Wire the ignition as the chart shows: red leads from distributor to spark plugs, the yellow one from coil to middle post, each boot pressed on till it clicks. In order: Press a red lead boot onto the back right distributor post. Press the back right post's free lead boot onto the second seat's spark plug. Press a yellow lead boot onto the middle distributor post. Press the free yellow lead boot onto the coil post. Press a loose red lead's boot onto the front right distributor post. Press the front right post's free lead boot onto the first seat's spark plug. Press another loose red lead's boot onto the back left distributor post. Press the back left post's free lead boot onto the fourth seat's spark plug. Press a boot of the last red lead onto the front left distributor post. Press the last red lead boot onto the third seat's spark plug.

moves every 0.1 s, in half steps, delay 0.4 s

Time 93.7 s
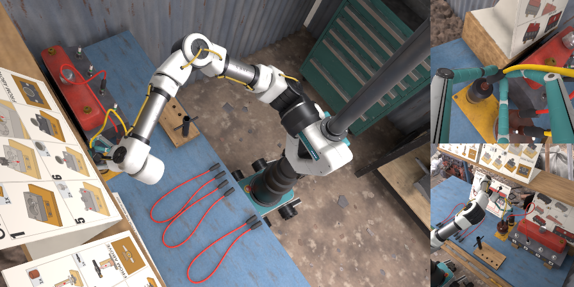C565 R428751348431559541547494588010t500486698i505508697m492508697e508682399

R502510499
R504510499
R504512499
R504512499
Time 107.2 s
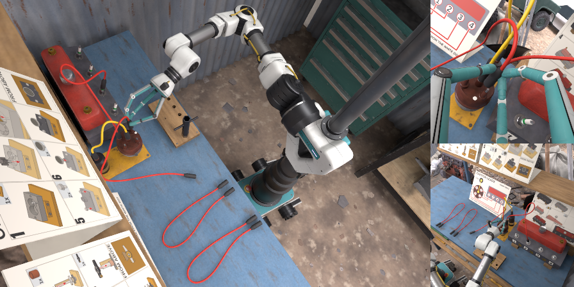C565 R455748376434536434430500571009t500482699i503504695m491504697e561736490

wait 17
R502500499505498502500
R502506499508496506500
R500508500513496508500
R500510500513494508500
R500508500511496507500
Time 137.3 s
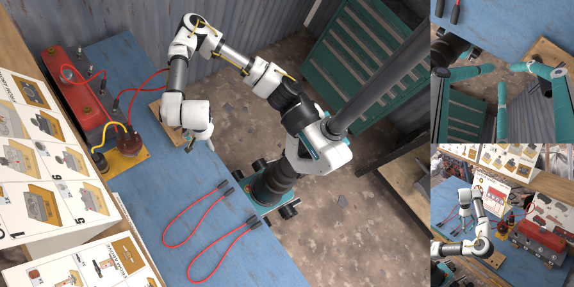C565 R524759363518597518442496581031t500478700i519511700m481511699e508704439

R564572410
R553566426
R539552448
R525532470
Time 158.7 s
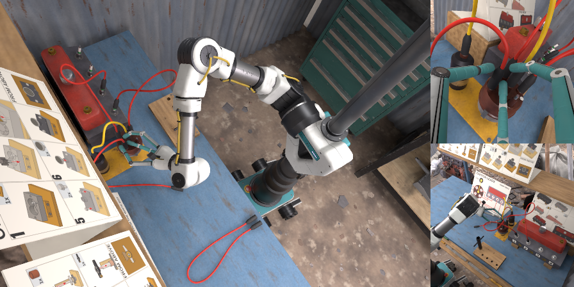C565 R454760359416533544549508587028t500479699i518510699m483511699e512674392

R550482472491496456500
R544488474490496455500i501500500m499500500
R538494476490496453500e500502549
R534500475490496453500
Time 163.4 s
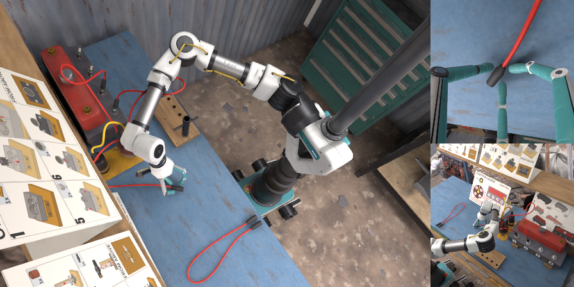C565 R498800332529594484516512598029t500478699i516510697m481511699e502712427

Rt500500501i503501501m501499499
Rt500513496i489493496m515491494
Rt500526490i476485489m530483486
Rt500533485i466479481m537478480
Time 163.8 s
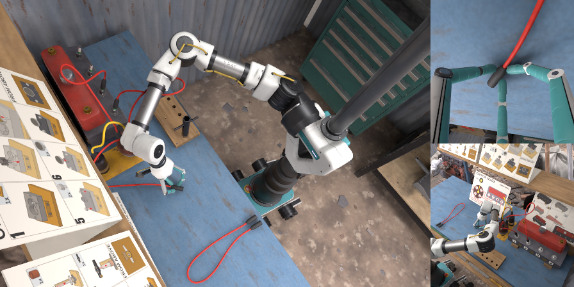C565 R498800332529594484516512598020t500482699i512508698m486509700e502712427

R505488502497502499500i468478481m528477483
R504466505493504498500t500532486i469477481m521476486
R501434510488508496500t500527489i473478484m516477489
R501400515480512492500t500521492i481482489m508480493
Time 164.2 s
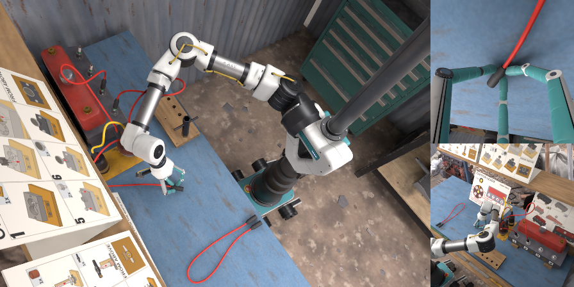C565 R498801332529594484515512598011t500484699i508507697m494508697e502712427

R498376520473516490500i482482489
R498366524468520488500t500524491m508480494e540498590
R499364526466522487500t500528489i479480487m512479491e550502595
R499366526463524485500t500532487i476478485m516477489e553510592
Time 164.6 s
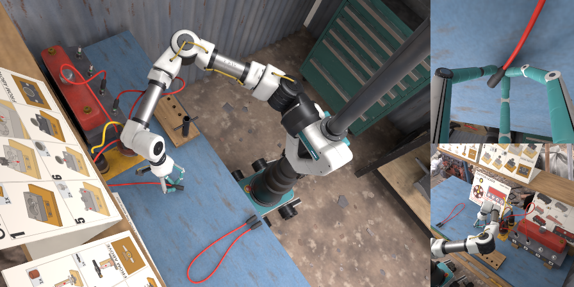C565 R498797332530593480518515597009t500485698i507507697m498508696e503712430

R499372528461524484500t500535485i473476482m520474486e553516590
R497378529459524485500t501533486m519474486
R497386529459524485500i474476483m518474487
R495390527459524485500
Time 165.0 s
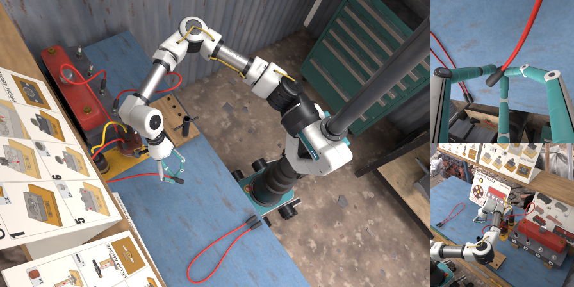C565 R498776335532587462529529591009t500483698i506506697m496506696e509711445

R494396525459524485500
R492400524459526485500t501533486i475476483m517474488
R492404524458526483500
R489406523458526483500t501526490i484480489m506478494
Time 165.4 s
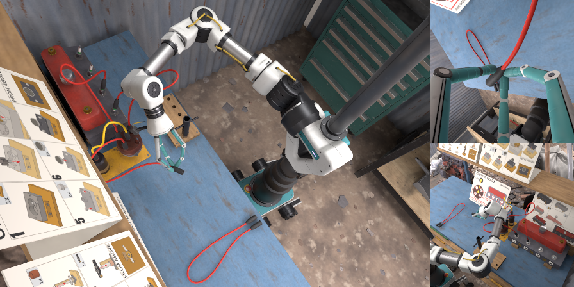C565 R497754338532573439544546577008t500483698i506505696m496506696e518714459

R486410522459524485500t501527489i484479488m507477493
R486414520459524485500t501524491i488481491m503480495
R484416520459524485500t501527490
R484418520459526485500t501529489i489481491m504482495
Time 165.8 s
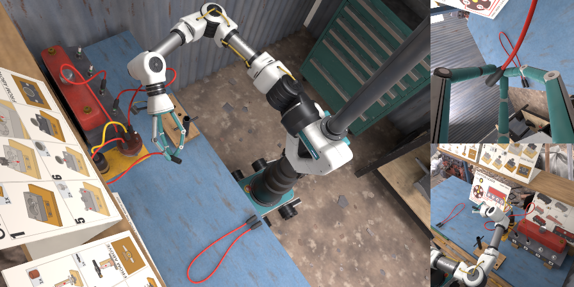C565 R495736341527553420559557557008t500483698i506505696m496506696e527719469

R482420521461526484500t501529489
R482422521460526482500
R478424522458524483500
R475428526457524481500t501528489i490480491
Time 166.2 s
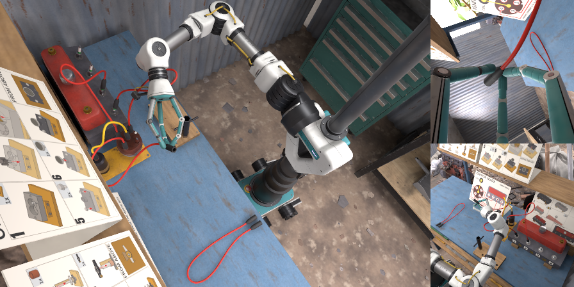C565 R492721343518531407570562534009t500481698i505504696m494504697e535723476

R471434531459524480500t501528489m504483496
R466440535459522480500t501530488i488479490m505482495
R460446544459522479500t501529489i489480491m504483496e536522517
R456452549460520476500t501528490e532526514
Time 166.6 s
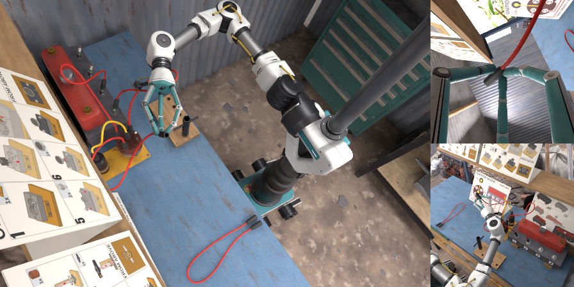C565 R487706347506507400580560509009t500482698i505504696m494504697e543725482

R452460557459518474500t501528490
R448466563460516472500t501529489
R444474569460514472500t501529489
R439480574460512470500t501529489
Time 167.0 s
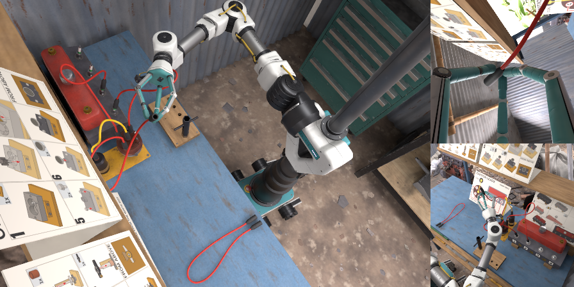C565 R480694353493484402586550486009t500482698i505504696m494505697e549727485

R437486579462510469500t501529489
R437492581463508466500t501532487i486478489m507480494e521522505
R441496584463508466500t501530488i488479490m505482495
R444500583464506464500t501527490i490480492m504483496
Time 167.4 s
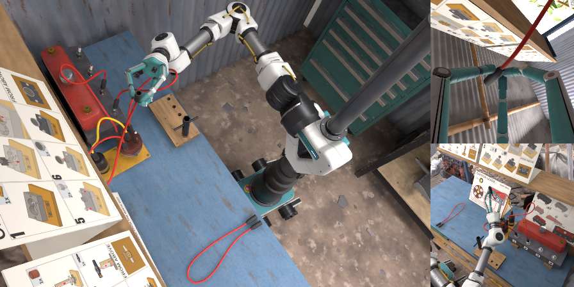C565 R471687363481464409590531469009t500482698i505504696m494505697e553731487

R446506581466506463500t501527490
R448508582468504463500t501529489
R452512580467504461500t501530488m503483496
R458514578469502460500
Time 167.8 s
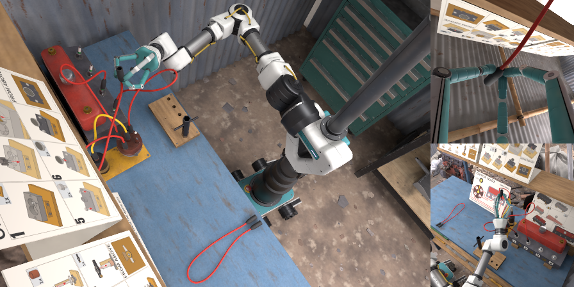C565 R459685377468450419592506460009t500482698i505504696m494505697e556734488

R467514564474502467500t501529489
R482506538485500480500
R493502517
R501498504499500496500
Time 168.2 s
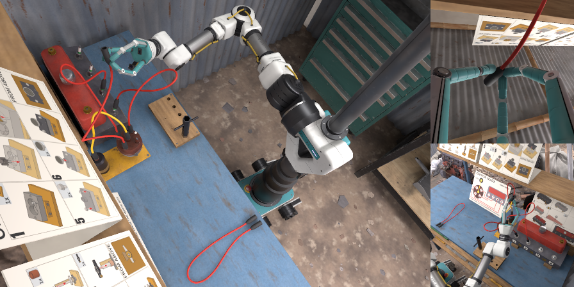C565 R448686392455444430589479460009t500482698i506504697m494505697e560737489

hold
hold
hold
R503496497
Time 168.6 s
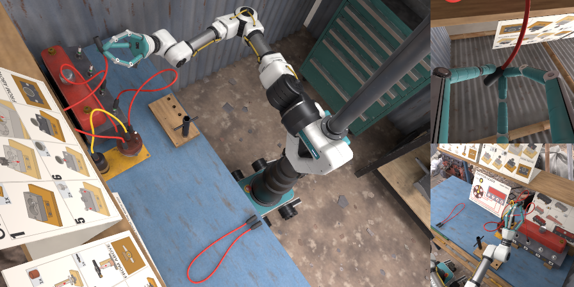C565 R443688401447444437585462463009t500482698i506504697m494505697e563738490

hold
Rt501530488i489480491
R496502512493500492500e504508501
R485510537485500480500e513518502
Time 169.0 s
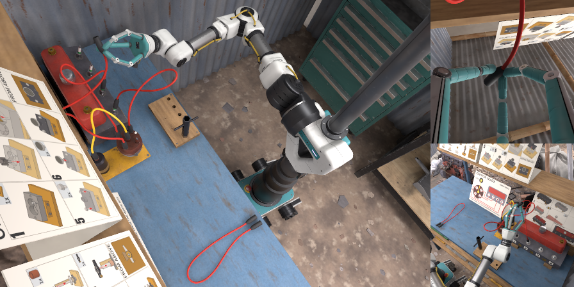C565 R443688401446444437584461463009t500482698i506504697m494504697e563738490

R476516559478498467500t501529488
R470520572473498461500
R469524574473498459500
R468526573473498459500
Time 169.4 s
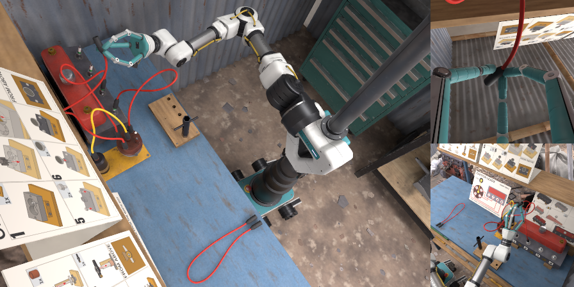C565 R443689401446444437584460463009t500482698i506504696m493505697e563739490

R468528573473498459500t501529489
R468528573472498457500e520508503
R466530573472496457500e518512502
R466532571472496457500
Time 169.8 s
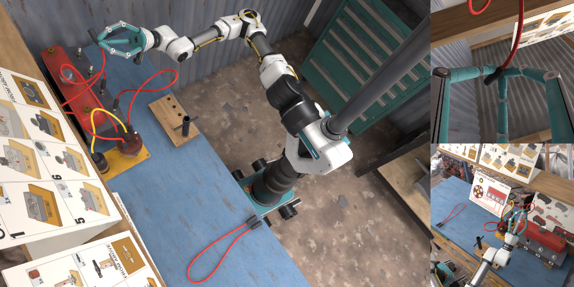C565 R437692413436448444574440471009t500482698i506504696m493505697e567742491

R466536571473496459500
R466536571473498459500
R465538569473498459500
R462538568473498459500e498458507
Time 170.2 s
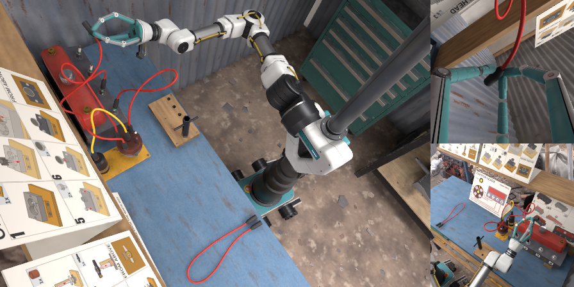C565 R430698426425456450557420483009t500482698i506504697m493505697e571743492

R462540568473496459500e494434508
R464542566471496459500
R466540561469494460500
R467540556467494461500
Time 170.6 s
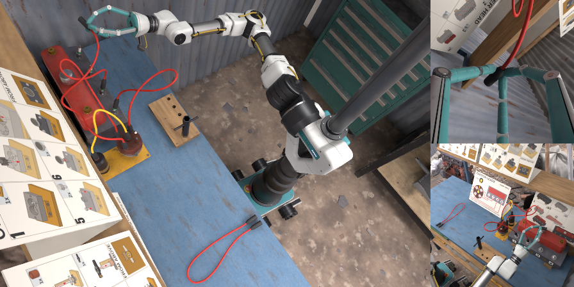C565 R423706438417468455537407498009t500482698i506504697m493505697e573743492

R469540551467494461500
R470538549465494461500
R475536543464494464500
R478534540465494466500
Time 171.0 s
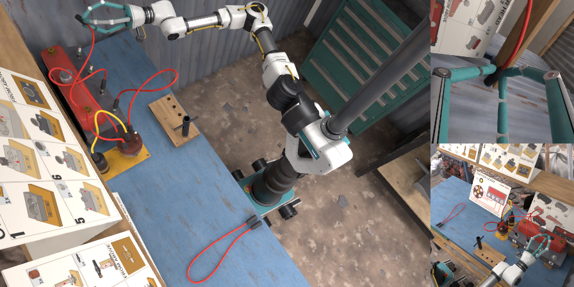C565 R416714450412481457514402514009t500482698i506504697m493505697e572732493

R483532531463494466500
R486528526461494467500
R490526520460494470500
R493522517458494472500
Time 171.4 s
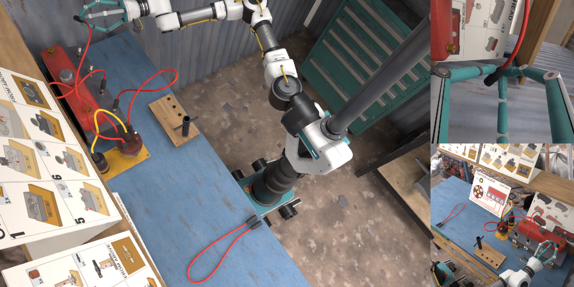C565 R410722459410493456492406532009t500482698i506504697m493505697e568720492

R496522512458494472500
R496520508457494473500
R498522505457494473500
R498520505457496475500
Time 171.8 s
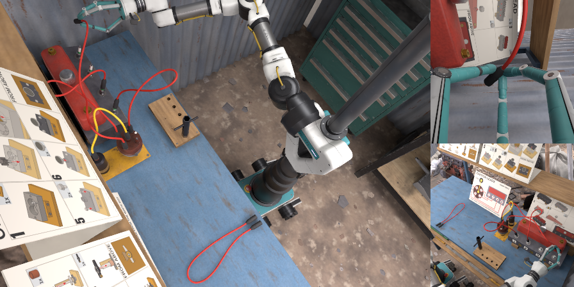C565 R407728464411500454473418551009t500482698i506504697m493505697e563715491

R498522505459496474500
R499524503457496475500
R498528501457494475500
R496534499457494475500
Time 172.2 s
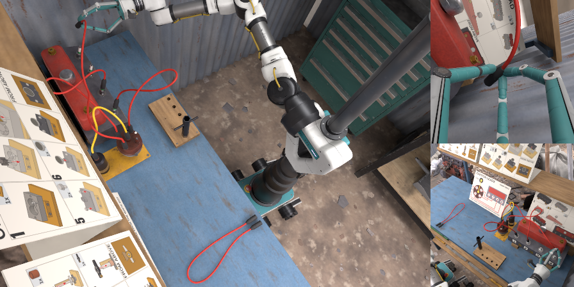C565 R406732466413502450460438567009t500482698i506504697m493505697e560713489

R493542498457494475500
R490550497457496475500
R490550495462496477500
R492542494470496481500
